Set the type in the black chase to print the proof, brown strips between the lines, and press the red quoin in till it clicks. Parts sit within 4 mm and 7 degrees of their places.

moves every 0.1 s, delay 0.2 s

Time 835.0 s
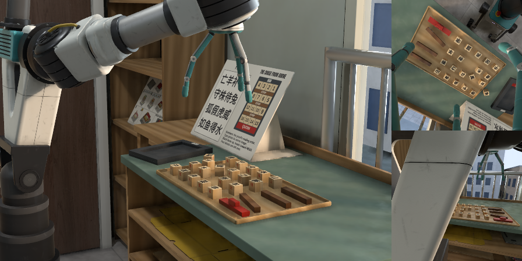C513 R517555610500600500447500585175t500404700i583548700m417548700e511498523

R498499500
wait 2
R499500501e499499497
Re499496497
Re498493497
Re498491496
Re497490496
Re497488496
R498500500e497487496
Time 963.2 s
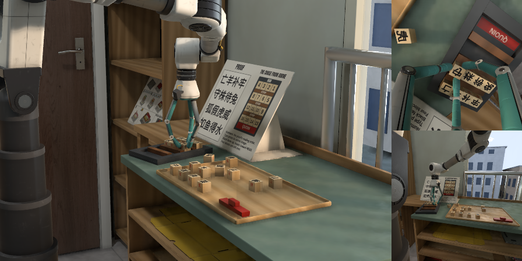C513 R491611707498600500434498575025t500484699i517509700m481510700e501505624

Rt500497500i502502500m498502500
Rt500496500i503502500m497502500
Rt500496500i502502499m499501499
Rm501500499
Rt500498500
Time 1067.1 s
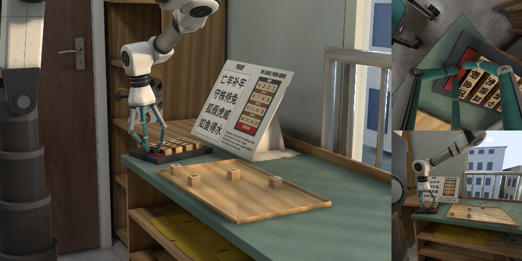C513 R462613697510599507576488564017t500498697i518509698m478510698e500497629

R501515500
hold
hold
R501511500
R501508500
R501505500
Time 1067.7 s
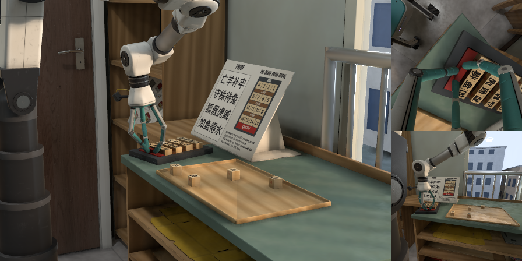C513 R462613697510599508576487564017t500499697i518509698m478510698e500497630

R501502500
R501500500e500498500
R500499500e501496499
R500498500e500498500
R500498500e501498499
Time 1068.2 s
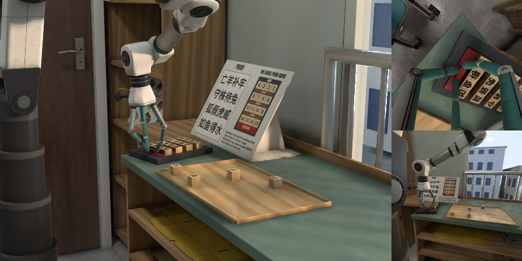C513 R462613697510599507576488564017t500498697i518508698m479510698e500496629

Re501498499
hold
hold
R500498500
R500497500
R500496500
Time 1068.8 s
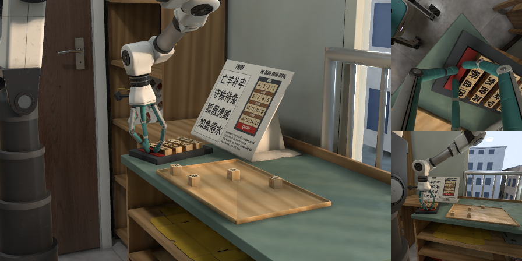C513 R463613697510599507576488564017t500498698i518508699m479509699e500495630

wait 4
R500496500
R500495500
Rt500514495i477491492m520491494
R500494500
hold
hold
hold
R499497500t500507497i488495496m510495497
R499499500t500500499i499500500m500500501
Rt500499500i501500500m499501500
R499499499t500498500i501501500m499501500
R499499500500500500500t500498500i501501499m498501499
